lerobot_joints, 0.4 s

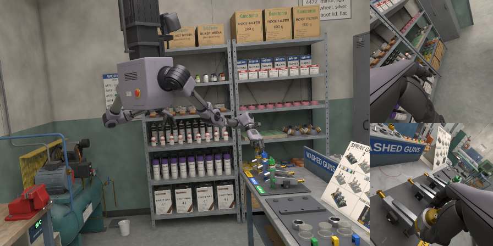R joints 45 -9 33 -38 -100 123, 577 -278 144, 0 -1 -100, -43 -90 1, 41, tips 15 17 124, 23 73 125, 5 73 125, -12 43 56, -28 40 51. L joints -15 48 137 28 -76 34, 401 363 283, 0 0 -100, -100 0 0, 96, tips 15 12 123, 26 -105 124, 5 -106 125, -16 -106 122, -40 -102 103. Torso joints 654. Base. Camera -892 -1358 583, 64 76 -13, 76 -65 -8
{"right_j1.pos": 44.9, "right_j2.pos": -9.1, "right_j3.pos": 33.4, "right_j4.pos": -37.7, "right_j5.pos": -99.6, "right_j6.pos": 123.5, "right_grip.pos": 42, "right_thumb_x.pos": 15.2, "right_thumb_y.pos": 17.2, "right_thumb_z.pos": 124.3, "right_index_x.pos": 22.8, "right_index_y.pos": 73.0, "right_index_z.pos": 125.1, "right_middle_x.pos": 5.0, "right_middle_y.pos": 72.9, "right_middle_z.pos": 125.2, "right_ring_x.pos": -11.8, "right_ring_y.pos": 42.7, "right_ring_z.pos": 55.6, "right_little_x.pos": -27.7, "right_little_y.pos": 40.0, "right_little_z.pos": 50.9, "left_j1.pos": -15.4, "left_j2.pos": 47.6, "left_j3.pos": 137.1, "left_j4.pos": 27.7, "left_j5.pos": -76.2, "left_j6.pos": 33.9, "left_grip.pos": 100, "left_thumb_x.pos": 15.0, "left_thumb_y.pos": 12.0, "left_thumb_z.pos": 123.1, "left_index_x.pos": 25.9, "left_index_y.pos": -105.4, "left_index_z.pos": 124.4, "left_middle_x.pos": 5.0, "left_middle_y.pos": -106.2, "left_middle_z.pos": 125.3, "left_ring_x.pos": -16.1, "left_ring_y.pos": -106.3, "left_ring_z.pos": 121.7, "left_little_x.pos": -39.7, "left_little_y.pos": -102.0, "left_little_z.pos": 103.2, "t1.pos": 654.1, "forward.pos": 0.0, "left.pos": 0.0, "turn_left.pos": 0.0}

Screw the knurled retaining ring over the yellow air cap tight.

{"right_j1.pos": 35.1, "right_j2.pos": -10.2, "right_j3.pos": 49.8, "right_j4.pos": -44.5, "right_j5.pos": -92.8, "right_j6.pos": 101.9, "right_grip.pos": 46, "right_thumb_x.pos": 15.2, "right_thumb_y.pos": 15.2, "right_thumb_z.pos": 124.4, "right_index_x.pos": 22.9, "right_index_y.pos": 75.9, "right_index_z.pos": 124.9, "right_middle_x.pos": 5.0, "right_middle_y.pos": 75.7, "right_middle_z.pos": 125.3, "right_ring_x.pos": -11.7, "right_ring_y.pos": 42.8, "right_ring_z.pos": 55.5, "right_little_x.pos": -27.5, "right_little_y.pos": 40.1, "right_little_z.pos": 50.9, "left_j1.pos": -15.4, "left_j2.pos": 47.7, "left_j3.pos": 137.1, "left_j4.pos": 27.7, "left_j5.pos": -76.2, "left_j6.pos": 33.9, "left_grip.pos": 100, "left_thumb_x.pos": 15.0, "left_thumb_y.pos": 12.0, "left_thumb_z.pos": 123.1, "left_index_x.pos": 25.9, "left_index_y.pos": -105.4, "left_index_z.pos": 124.4, "left_middle_x.pos": 5.0, "left_middle_y.pos": -106.2, "left_middle_z.pos": 125.3, "left_ring_x.pos": -16.1, "left_ring_y.pos": -106.3, "left_ring_z.pos": 121.7, "left_little_x.pos": -39.7, "left_little_y.pos": -102.0, "left_little_z.pos": 103.2, "t1.pos": 654.0, "forward.pos": -0.1, "left.pos": -0.1, "turn_left.pos": 0.0}
